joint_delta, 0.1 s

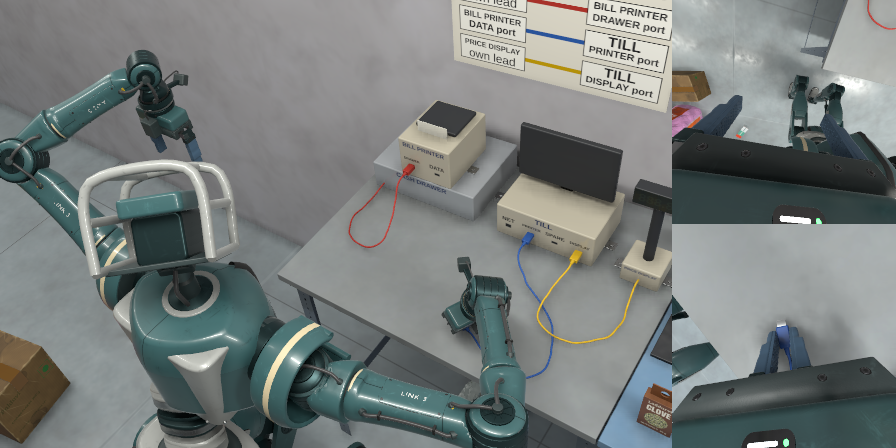R joints 105 79 -114 116 102 -58 -33, 418 -290 15, 19 39 -90, 90 -44 0, 16. L joints 8 131 30 107 -37 106 -146, 281 308 344, 0 0 -100, 0 -100 0, 110. Torso joints 288. Base. Camera -314 -771 1197, 49 53 -70, 61 -77 -16

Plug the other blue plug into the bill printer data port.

R505501505501503492502484
